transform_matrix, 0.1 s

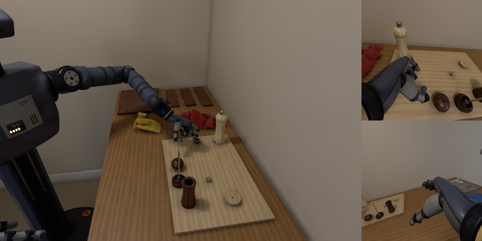R 573 -228 1171, 20 81 -56, 93 2 36, 96, tips 15 -12 123, 21 106 124, 4 106 125, -13 107 122, -28 104 102. L 561 401 954, 50 -45 -74, -62 -78 6, 29, tips 15 -16 107, 16 -77 107, 7 -43 74, -10 -40 66, -21 -39 59. Base. Camera 929 -285 1537, -43 74 -52, 86 50 -1
right matrix: -0.302 0.932 0.200 0.573 0.590 0.017 0.807 -0.228 0.749 0.362 -0.555 1.171; gripper: 0.096; thumb: 0.015 -0.012 0.123; index: 0.021 0.106 0.124; middle: 0.004 0.106 0.125; ring: -0.013 0.107 0.122; little: -0.028 0.104 0.102
left matrix: 0.603 -0.622 0.499 0.561 -0.430 -0.781 -0.453 0.401 0.671 0.058 -0.739 0.954; gripper: 0.029; thumb: 0.015 -0.016 0.107; index: 0.016 -0.077 0.107; middle: 0.007 -0.043 0.074; ring: -0.010 -0.040 0.066; little: -0.021 -0.039 0.059
base: 0.000 0.000 0.000

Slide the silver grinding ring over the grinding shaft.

right matrix: -0.302 0.932 0.201 0.573 0.590 0.017 0.807 -0.229 0.749 0.362 -0.556 1.171
left matrix: 0.708 -0.535 0.460 0.550 -0.416 -0.843 -0.340 0.451 0.570 0.049 -0.820 0.944; index: 0.016 -0.078 0.107; ring: -0.010 -0.041 0.065
